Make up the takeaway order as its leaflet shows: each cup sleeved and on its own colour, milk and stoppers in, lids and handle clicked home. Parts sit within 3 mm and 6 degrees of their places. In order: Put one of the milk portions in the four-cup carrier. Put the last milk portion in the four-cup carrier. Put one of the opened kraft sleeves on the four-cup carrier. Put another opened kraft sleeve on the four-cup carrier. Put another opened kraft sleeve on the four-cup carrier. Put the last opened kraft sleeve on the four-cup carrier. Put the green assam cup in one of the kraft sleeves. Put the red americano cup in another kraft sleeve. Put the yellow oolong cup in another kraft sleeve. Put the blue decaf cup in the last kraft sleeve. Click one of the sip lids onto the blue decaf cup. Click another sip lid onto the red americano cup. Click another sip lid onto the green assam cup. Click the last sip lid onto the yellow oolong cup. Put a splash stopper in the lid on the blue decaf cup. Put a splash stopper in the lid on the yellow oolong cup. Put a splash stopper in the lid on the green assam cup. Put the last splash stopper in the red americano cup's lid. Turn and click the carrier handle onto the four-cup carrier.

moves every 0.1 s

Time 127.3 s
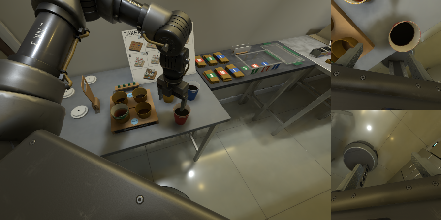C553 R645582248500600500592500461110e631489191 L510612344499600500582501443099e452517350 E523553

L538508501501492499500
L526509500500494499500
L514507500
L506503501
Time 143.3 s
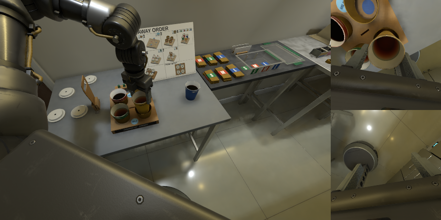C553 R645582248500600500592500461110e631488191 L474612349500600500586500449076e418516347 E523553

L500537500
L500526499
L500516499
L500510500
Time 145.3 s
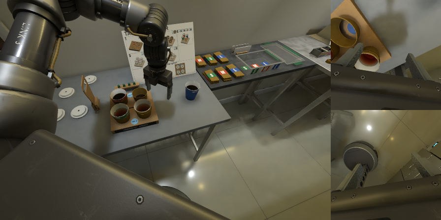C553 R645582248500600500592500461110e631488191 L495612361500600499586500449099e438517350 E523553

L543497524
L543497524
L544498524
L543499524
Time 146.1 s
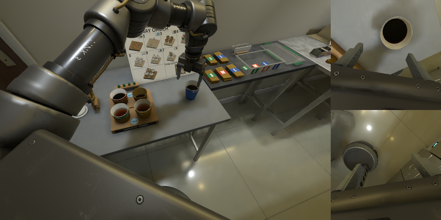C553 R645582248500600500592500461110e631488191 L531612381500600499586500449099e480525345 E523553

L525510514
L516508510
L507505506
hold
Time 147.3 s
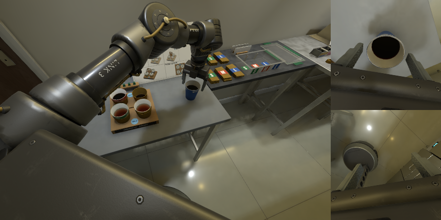C553 R645582248500600500592500461110e631488191 L538624384500600500586500449099e493538340 E523553

L500504500
hold
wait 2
L499500500500500500497
hold
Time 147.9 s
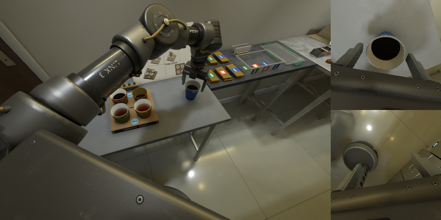C553 R645582248500600500592500461110e631488191 L538624384500600500586500449099e493538341 E523553

hold
L500500500500500500497
hold
L500500500500500500497
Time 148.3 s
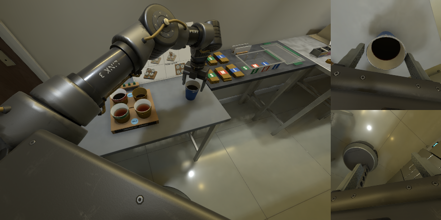C553 R645582248500600500592500461110e631488191 L537624384500600500586500449093e493538341 E523553

hold
L500499500500500500497
hold
L500500500500500500497
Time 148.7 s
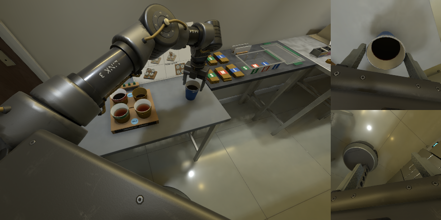C553 R645582248500600500592500461110e631488191 L538624384500600500586500449087e493538341 E523553

hold
L500500500500500500497
hold
L499500499500500500497
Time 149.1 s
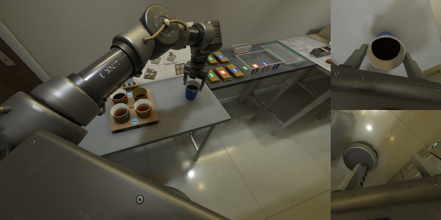C553 R645582248500600500592500461110e631488191 L538624384500600500586500449081e493539340 E523553

hold
L500500500500500500497
hold
hold
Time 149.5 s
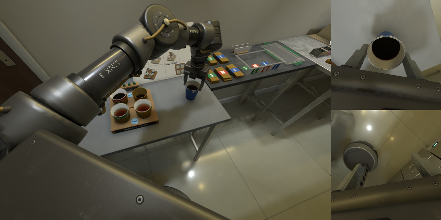C553 R645582248500600500592500461110e631488191 L538624384500600500586500449077e493538341 E523553

L500500500500500500497
hold
L499497500
L497491500
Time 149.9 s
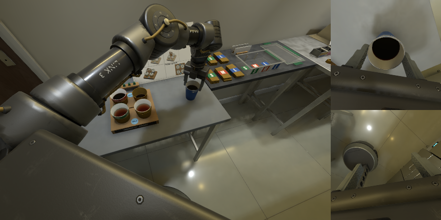C553 R645582248500600500592500461110e631488191 L537624384500600500586500449076e493538341 E523553

L494483499500500500497
L488477498
L479474497
L469474496e458476515
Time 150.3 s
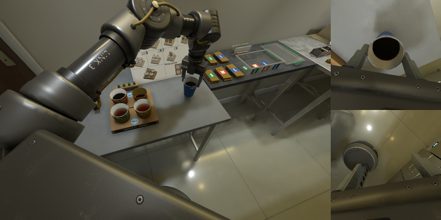C553 R645582248500600500592500461110e631488191 L532616384500600500586500449074e486530343 E523553

L461476495e450478516
L456478494e447477513
L454480493e447478509
L454481493e448480505
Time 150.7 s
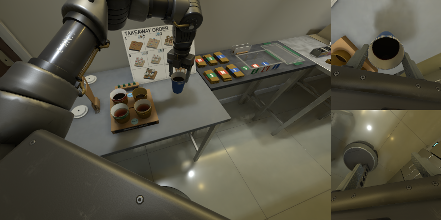C553 R645582248500600500592500461110e631488191 L515607381500600500586500449074e464521349 E523553

L454482493
L452483493
L451485493500500500500
L451487493
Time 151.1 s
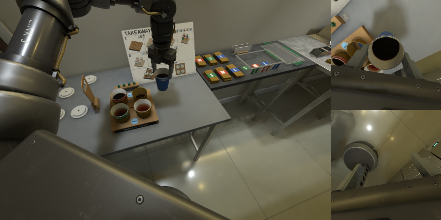C553 R645582248500600500592500461110e631488191 L495600378500600500586500449074e442514349 E523553

L452489493
L455490494
L461493495
L466498495
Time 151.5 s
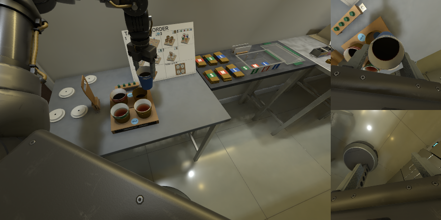C553 R645582248500600500592500461110e631488191 L476596376500600501586500449074e424512347 E523553

L474502496
L482503497e486500496
L490502498e492498497
hold
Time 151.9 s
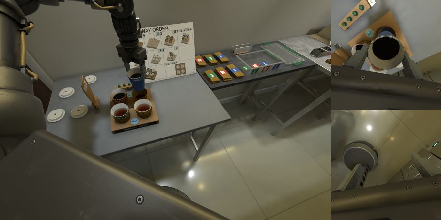C553 R645582248500600500592500461110e631488191 L467597375500600500586500449074e416512345 E523553

hold
hold
hold
L499523500
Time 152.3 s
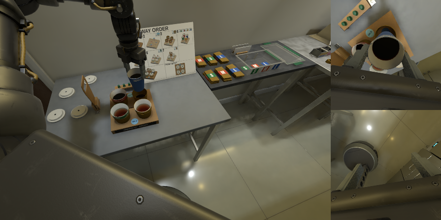C553 R645582248500600500592500461110e631488191 L467597375500600500586500449074e416513345 E523553

L499546500
L500552501
L500544501
L500531500
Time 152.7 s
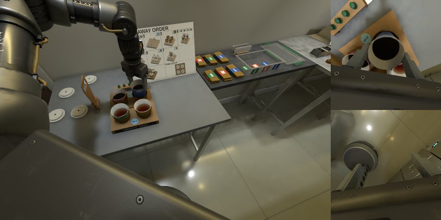C553 R645582248500600500592500461110e631488190 L467617375500600500586500449074e417524349 E523553

L500520499
L500512499
L500508499
hold
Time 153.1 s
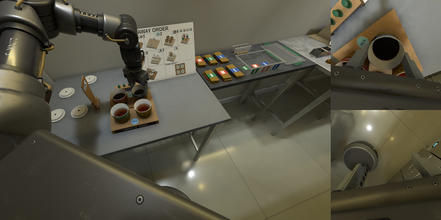C553 R645582248500600500592500461110e631488191 L467624375500600500586500449074e417528351 E523553

hold
L500500500
hold
L500500500500500500522
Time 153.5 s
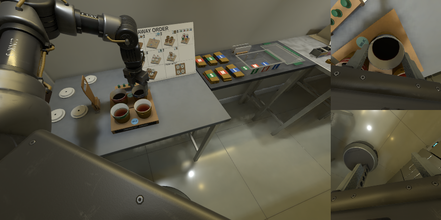C553 R645582248500600500592500461110e631488191 L467624375500600500586500449074e417529351 E523553

hold
hold
hold
hold
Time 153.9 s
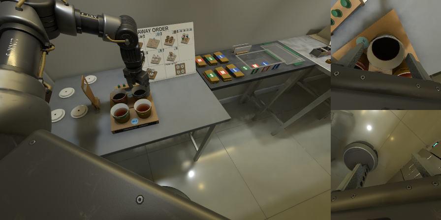C553 R645582248500600500592500461110e631488191 L467624375500600500586500449096e417529351 E523553

hold
L500498500
L499490500e501492498
L499479501500501500500e499486496
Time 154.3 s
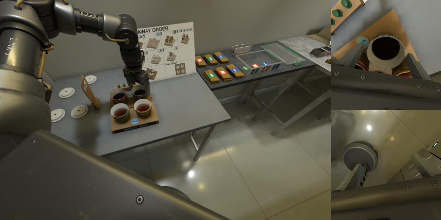C553 R645582248500600500592500461110e631488191 L467622375500600500586500449096e417527350 E523553

L497468504500503500500e497479493
L493461507500505500500
L489458513500507500500
L486458516500509500500
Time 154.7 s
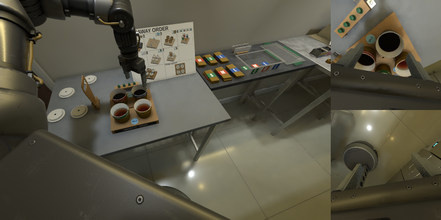C553 R645582248500600500592500461110e631488191 L464607378500600500582500443096e415518347 E523553

L486461517499510500500
L487466515499509501500
L490474512500507501500
L494482508501505500500
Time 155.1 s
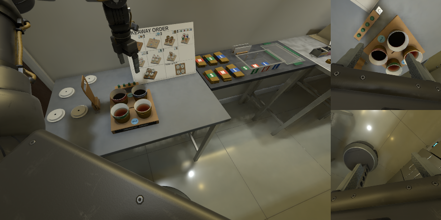C553 R645582248500600500592500461110e631488191 L459592385500600500574500433096e415511344 E523553

L496492504
L498498502
hold
hold
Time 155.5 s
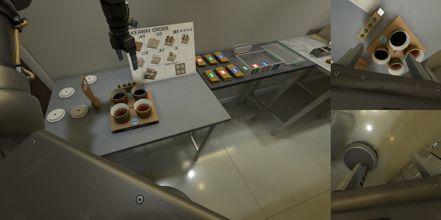C553 R645582248500600500592500461110e631488191 L458590386500600500573500431096e415510343 E523553

hold
hold
hold
L501500500
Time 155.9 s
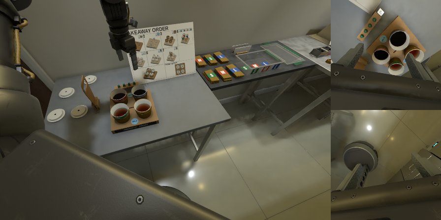C553 R645582248500600500592500461110e631488191 L458590386500600500573500431096e415510343 E523553

hold
hold
hold
hold
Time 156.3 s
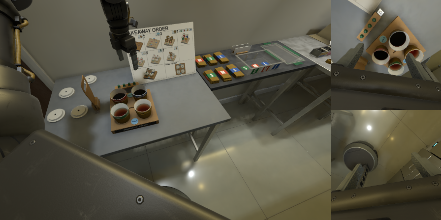C553 R645582248500600500592500461110e631488191 L459590386500600500573500431096e415510343 E523553

B502500507
B507500521
R500500502 L499500501 B511500537
L498502502499500500500 B515501550
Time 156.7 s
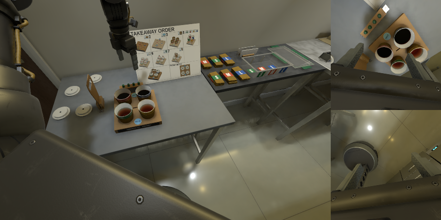C553 R645582249500600501592500461110e631489192 L458590386500600501573501431096e415510344 E523553

L497502502 B518501560
R498499502 B521501568
B522501572
L499500500 B522502573
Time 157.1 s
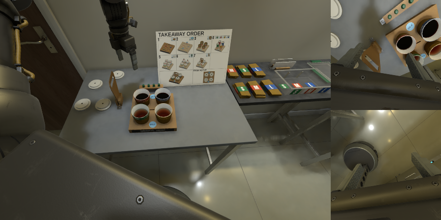C553 R644582249500600500592500461110e631488191 L458590386500600500573500432096e415510343 E523553

B522501571
B520501563
B517501554
L501499499 B513501543
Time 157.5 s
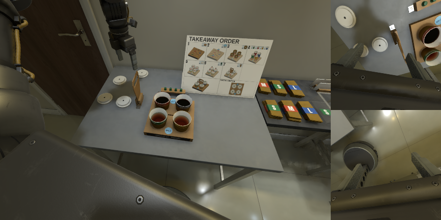C553 R644582249500600500592500461110e631488191 L458590386500600500573500431096e415510342 E523553

R500500497 B509500529
R501500497 B505500513
R501500497 L502499498 B508500495
B521500478
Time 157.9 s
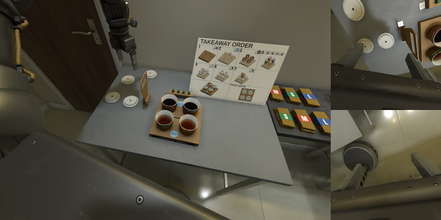C553 R645581249500600500592500461110e632488191 L458590386500600500573500431096e416510344 E523553

L503500501 B535499464
R504503504 L505503506 B543499458
B542499459
B532499469
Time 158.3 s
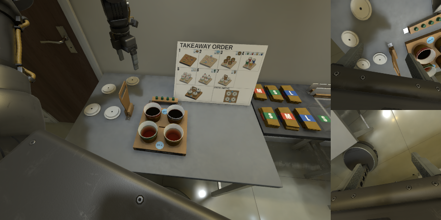C553 R645582248500600500592500461110e631488189 L459591385500600499573500431096e415510342 E523553

B515500484
R496496494 L495495493
hold
hold
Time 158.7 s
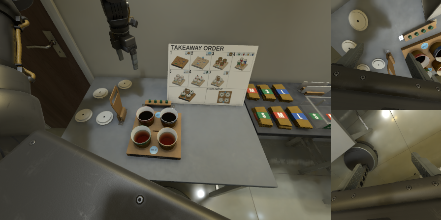C552 R645581249500600500592500461110e632488192 L459589386500600500573500431096e416510344 E523553

R501502503
hold
hold
hold
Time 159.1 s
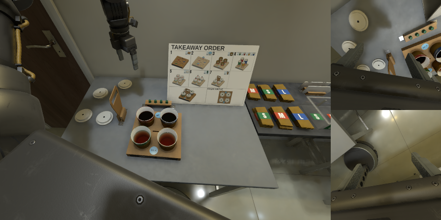C553 R645582248500600500592500461110e631488190 L458590386500600500573500431096e415510343 E523553

L498499498
hold
hold
L496509507500504500497
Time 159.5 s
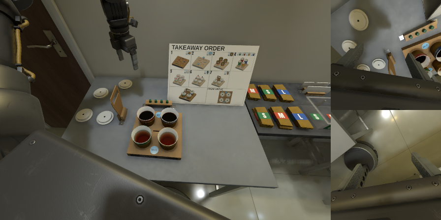C553 R645582248500600500592500461110e631488191 L458590386500600500573500431096e415510343 E523553

L490518512500508500500
L484528519500511500500
L480535524500514500497
L478541527500515500500
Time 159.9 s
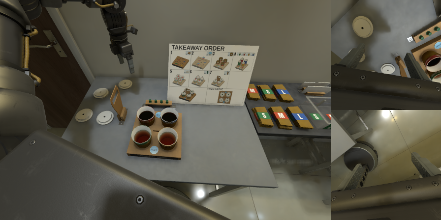C553 R645582248500600500592500461110e631488191 L453601393500600499561499421090e416516346 E523553

L479543528501516500500e504530512
L479544527501516500500e505537513
L479544526501516500500e507539512
L482543523501514500500e509538510
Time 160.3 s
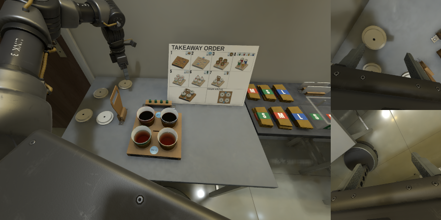C553 R645582248500600500592500461110e631489191 L444619405500600499541499409090e419531352 E523553

L485539519500511500497e510535508
L490530513500508500500e508529506
L494520508501505500500
L497511503
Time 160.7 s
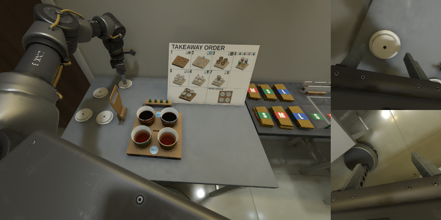C553 R645581248500600500592500461110e631488190 L439632411500600499529499404087e423542354 E523553

hold
hold
hold
hold
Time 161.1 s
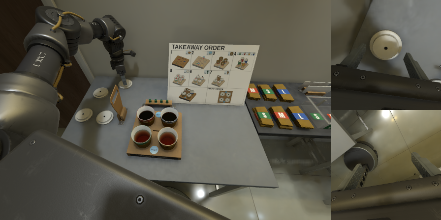C553 R645581248500600500592500461110e631488191 L439633411500600500529500404087e423543354 E523553

hold
L499512500
L498522499
L498520499
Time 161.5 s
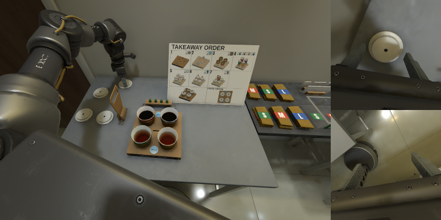C553 R645581248500600500592500461110e631488191 L438638411500600500529500404087e423546355 E523553

L499511500
hold
hold
hold
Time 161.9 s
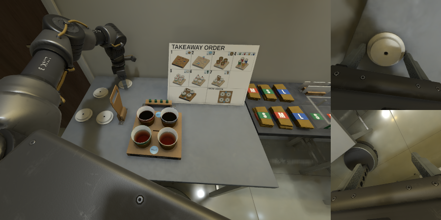C553 R645581248500600500592500461110e631488191 L438641411500600500529500404087e424548355 E523553

hold
hold
hold
L499500500
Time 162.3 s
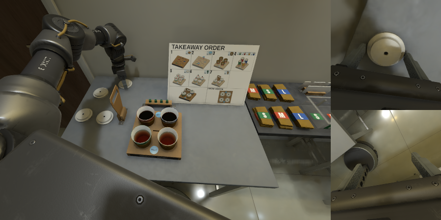C553 R645581248500600500592500461110e631488191 L438641411500600500529500404087e424548354 E523553

hold
hold
hold
L500500500500500500473
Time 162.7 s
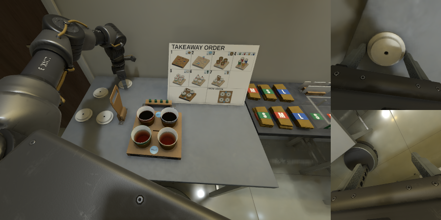C553 R645581248500600500592500461110e631488191 L438641411500600500529500404087e423548355 E523553

hold
hold
hold
hold
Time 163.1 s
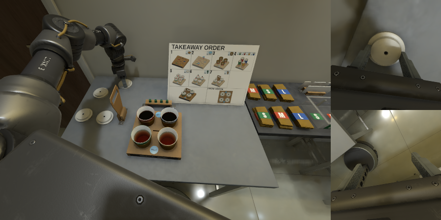C553 R645581248500600500592500461110e631488191 L438641411500600500529500404064e423548355 E523553

hold
L501494498
L503484496
L509475490
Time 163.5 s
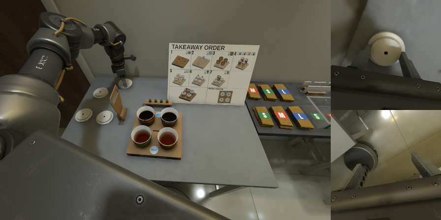C553 R645581248500600500592500461110e631488191 L438638410500600500529500404064e422545354 E523553

L518471480
L526473471e482483494
L531476465e484486494
L533479463e490486495
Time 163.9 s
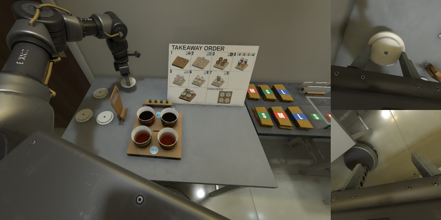C553 R645582248500600500592500461110e631489191 L449627399500600501529501404064e415538352 E523553

L534481463e498481496
L534482462e504481498
L535482461e507479498
L535483461e512479499
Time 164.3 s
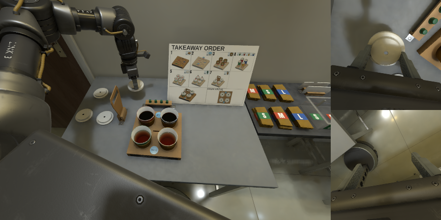C553 R645582248500600500592500461110e631488191 L463619383500600501529501404064e415530350 E523553

L535484461e515483500
L535484461e517487501
L535485461e522483500
L536488461e527479499
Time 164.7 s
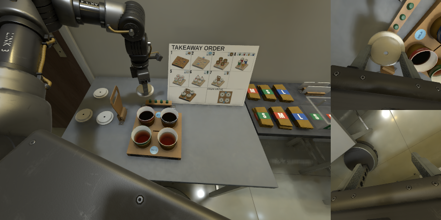C553 R645582248500600500592500461110e631488191 L478612366500600501529501404064e423523350 E523553

L536491460e530483500
L536493460e532489501
L537494460
L535496461
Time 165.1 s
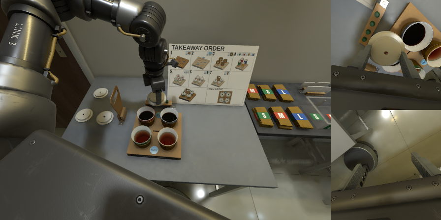C553 R645582248500600500592500461110e631488191 L493609350500600500529501404064e436517350 E523553

L531499465
L525502472
L518505480
L510505488
